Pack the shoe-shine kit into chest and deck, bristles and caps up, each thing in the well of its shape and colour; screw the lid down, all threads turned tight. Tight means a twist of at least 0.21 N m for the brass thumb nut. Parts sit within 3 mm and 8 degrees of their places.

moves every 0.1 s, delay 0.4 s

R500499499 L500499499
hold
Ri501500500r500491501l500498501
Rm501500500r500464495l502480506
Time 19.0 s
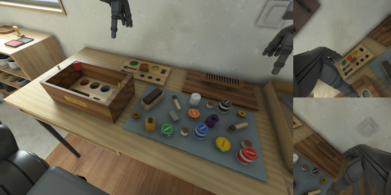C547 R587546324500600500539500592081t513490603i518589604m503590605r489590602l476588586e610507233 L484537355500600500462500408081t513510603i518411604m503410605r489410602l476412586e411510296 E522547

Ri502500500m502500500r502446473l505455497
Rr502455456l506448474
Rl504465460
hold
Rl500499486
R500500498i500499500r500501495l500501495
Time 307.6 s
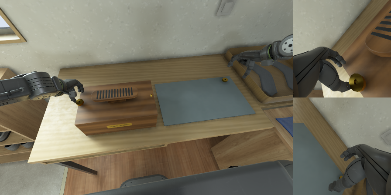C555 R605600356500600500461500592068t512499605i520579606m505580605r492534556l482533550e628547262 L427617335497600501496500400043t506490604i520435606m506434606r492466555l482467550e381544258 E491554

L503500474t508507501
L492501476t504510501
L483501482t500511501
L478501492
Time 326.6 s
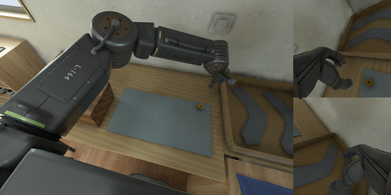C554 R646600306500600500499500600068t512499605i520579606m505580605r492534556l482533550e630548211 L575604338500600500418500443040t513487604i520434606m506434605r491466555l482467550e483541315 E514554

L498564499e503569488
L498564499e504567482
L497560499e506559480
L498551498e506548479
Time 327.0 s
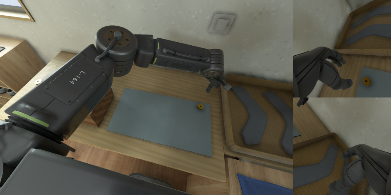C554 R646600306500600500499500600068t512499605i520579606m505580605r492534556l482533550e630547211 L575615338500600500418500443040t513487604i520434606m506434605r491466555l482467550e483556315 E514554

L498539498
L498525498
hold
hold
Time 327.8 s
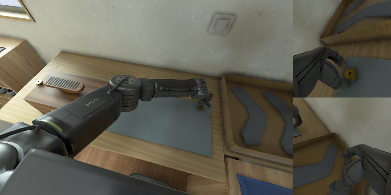C554 R646600306500600500499500600068t512499605i520579606m505580605r492534556l482533550e630547211 L575643338500600500418500443040t513487604i520434606m506434605r491466555l482467550e485580307 E514554

hold
L499498499
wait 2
L499504499500499500500
L499509498t500497500i500503500m500502500
L499515498t500498500i500502500m500501500
L499517498t500493499i500504499m500503499r500500499l500500499
L498513499t500498500i500502500m500503500r500501500l500501500
L498507499t500496500i500503500r500500499l500501500
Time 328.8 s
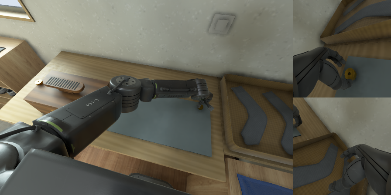C554 R646600306500600500499500600068t512499605i520579606m505580605r492534556l482533550e630547211 L575644338500600500418500443040t513487604i520434606m506434605r491466555l482467550e485580307 E514554

Lt500501501i500500501m500501501r500500501l500500501
Lt500498500i500502500m500501500
Lt500493499i500504499m500504499r500500499l500499499
Lt501486497i499508498m500507498r500500497l501500498
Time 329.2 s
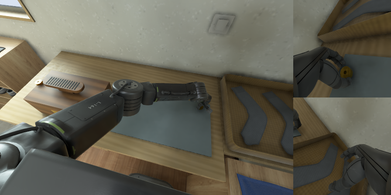C554 R646600306500600500499500600068t512499605i520579606m505580605r492534556l482533550e630547211 L576648338500600500418500442033t513482604i520438605m505436604r492466555l482467549e487582305 E514554

Lt501485496i499508498m500507498l501500498
Lt501490498r500500498l501500498
Lt500490498r500500498l501500498
Lr500500498
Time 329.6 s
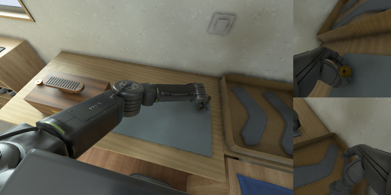C554 R646600306500600500499500600068t512499605i520579606m505580605r492534556l482533550e630547211 L575649338500600500418500442027t513480604i520441605m505440605r492466555l482467550e487582305 E514554

Lt501489497i499507499m499506499r500500498l500500498
Lt501488497r500500498l500500498
Lt501487497r500500498
Li499508498r500500498l500500498
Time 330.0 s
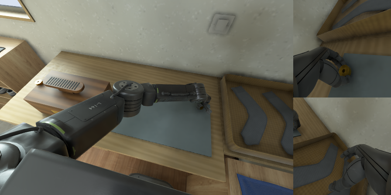C554 R646600306500600500499500600068t512499605i520579606m505580605r492534556l482533550e630547211 L575649338500600500418500442024t513478604i520442605m506441604r492466552l483467547e487582305 E514554

L498498499m500506498r500499498l500499498
L493489499
L486480499500499500500
L470474499500497500500
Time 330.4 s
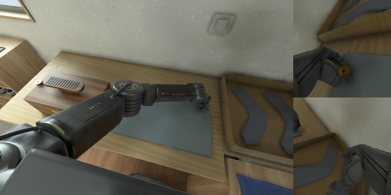C554 R646600306500600500499500600068t512499605i520579606m505580605r492534556l482533550e630547211 L575649338500600500418500442024t513478604i520442605m505441605r492467550l482467545e487582305 E514554

L454472499500495499500r500499499l500499499
L439474499500493499500e435492525
L430476500500492500500
L426478499499491500500
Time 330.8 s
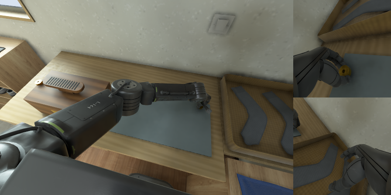C554 R646600306499600500499500600068t512499605i520579606m505580605r492534556l482533550e630547211 L573646338500600500419500442024t513478604i520442605m505441605r492466548l482466543e482581308 E514554

L424479499499491501500
L424480499499491501500e429489504
L424480499499491501500e431486500
L424480499499491500500
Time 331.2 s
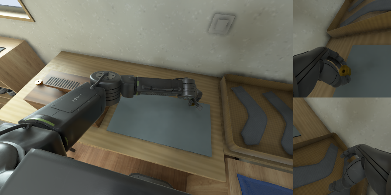C554 R646600306500600500499500600068t512499605i520579606m505580605r492534556l482533550e630547211 L559639338501600501422501437024t513478604i520442605m505441605r492465547l482465543e466580314 E514554

L424480499499492500500
L424480499499492501500
L424480499499492501500
L424480499499491501500e436478476
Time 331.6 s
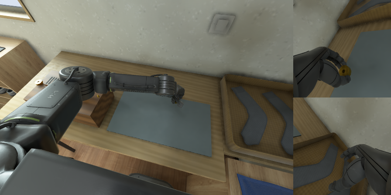C554 R646600306499600500499500600068t512499605i520579606m505580605r492534556l482533550e630547211 L537633338500600501428501430024t513478604i520442605m505441605r492465547l482465542e444577316 E514554

L424480499500491501500e437477471
L424479499500491500500e439474466
L424480499500491500500
L424480499499491500500
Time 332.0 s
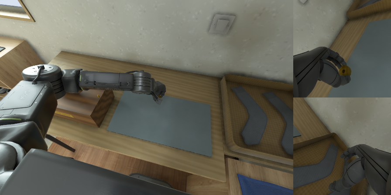C554 R646600306499600500499500600068t512499605i520579606m505580605r492534556l482533550e631547211 L514627338501600500435501424024t513478604i520442605m505441605r492465547l482465542e423573312 E514554

L423480499499491501500
L424480500499491501500
L424480500500491501500
L427481500500492500500
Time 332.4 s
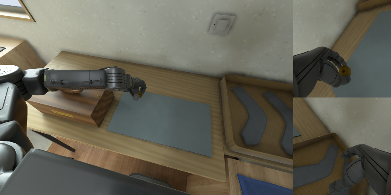C554 R646600306499600500499500600068t512499605i520579606m505580605r492534556l482533550e631547211 L489620338501600501443501418024t513478604i520442605m505441605r492465547l482465542e400563299 E514554

L430484499500492500500
L442493499500493500500
L455501499
L472505499
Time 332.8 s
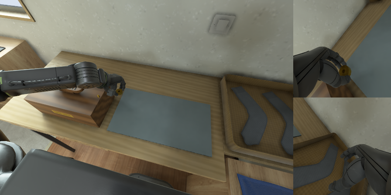C554 R646600306500600500499500600068t512499605i520579606m505580605r492534556l482533550e631547211 L466614339500600500451500413024t513478604i520442605m505441605r492465547l482465542e386556283 E514554

hold
L494502499500499501500
hold
hold
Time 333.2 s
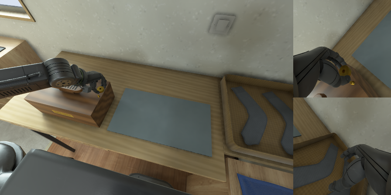C554 R646600306500600500499500600068t512499605i520579606m505580605r492534556l482533550e631547211 L449612339501600500457501410024t513478604i520442605m505441605r492465547l482465542e380551272 E514554

L500499499
hold
L501499497
L501499495
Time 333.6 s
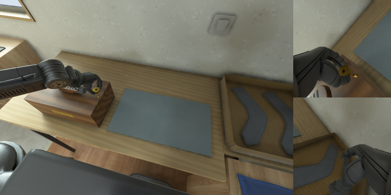C554 R646600306500600500499500600068t512499605i520579606m505580605r492534556l482533550e631547211 L446613339500600500458500409024t513478604i520442605m505441605r492465547l482465542e380551271 E514554

L502499493
L502499492
L502499491
L502500491
L501501493
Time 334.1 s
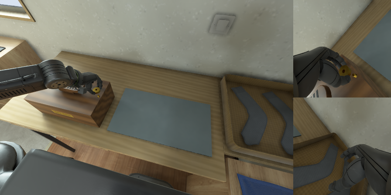C554 R646600306500600500499500600068t512499605i520579606m505580605r492534556l482533550e631547211 L446613339500600500458500409024t513478604i520442605m505441605r492465547l482465542e380551271 E514554

L501502495
L500503497
L500504498
L500505499
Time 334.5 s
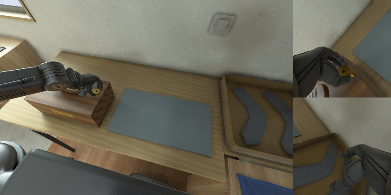C554 R646600306500600500499500600068t512499605i520579606m505580605r492534556l482533550e631547211 L447613336500600500458500409024t513478604i520442605m505441605r492465547l482465542e379551270 E514554

L500505499
L499505499
L499504499t500486496m501506498r499499500
L499504499
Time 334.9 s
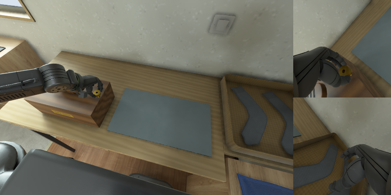C554 R646600306500600500499500600068t512499605i520579606m505580605r492534556l482533550e631547211 L448614335500600500458500409024t513478604i520442605m505441605r492465547l482465542e379551270 E514554

L500504499
L500503499
L500502499
hold
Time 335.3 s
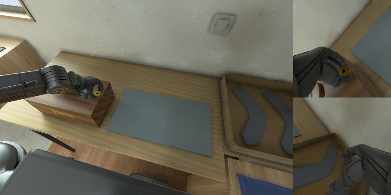C554 R646600306500600500499500600068t512499605i520579606m505580605r492534556l482533550e631547211 L448616335500600500458500409024t512478604i520442605m505441605r492465547l482465542e380551270 E514554

hold
L500500501t502488497i499506499
L500500504t501494499i500503500m500503500
L501499506t500501500i500499500m500499500
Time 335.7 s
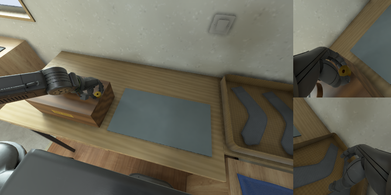C554 R646600306500600500499500600068t512499605i520579606m505580605r492534556l482533550e631547211 L448617335500600500458500409024t511478604i520443605m506441605r491464547l482465542e380551271 E514554

L500499508m500498500
L496499512t500500499i500497500m500497500
L491500516t500499499i500496500m500497500
L492500520t499498499i500495500m500496500
L497500523t499498499i500495500m500496500r500500501l500501503
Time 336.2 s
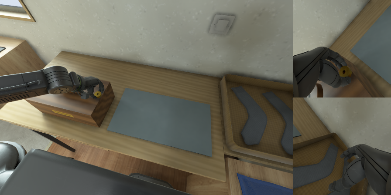C554 R646600306500600500499500600068t512499605i520579606m505580605r492534556l482533550e631547212 L448617337500600500458500409027t512482605i520443605m506442605r491464547l482465542e380552272 E514554

L506499522t500496500i500496500r500502505
L515499519t501494500r500501504l500502505
L522499509t503493500l500501502
L525499498t505493500r501502503
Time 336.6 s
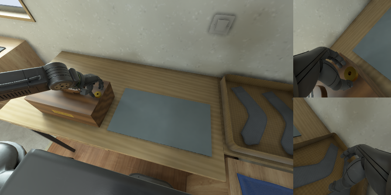C554 R647600307500600500499500600068t512499605i520579606m505580605r492534556l482533550e631547212 L446617342500600500458500409041t511490604i520438605m506437605r491464547l482465543e381552274 E514554

L520499486t506495500r501502503l501500501
L513499478t507499501
L502499475t506502501
L492500477t503504501r500499501l500500501
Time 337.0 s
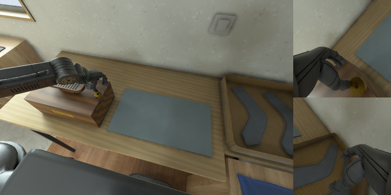C554 R647600306500600500499500600068t512499605i520579606m505580605r492534556l482533550e631547211 L451617346500600500458500409036t508484604i520435605m506435605r491466552l481467547e384555279 E514554

L483500483t501507501l500500501
L478500491t499507501l500500501
L477500501t496507500l500500502
L479500510t494506500
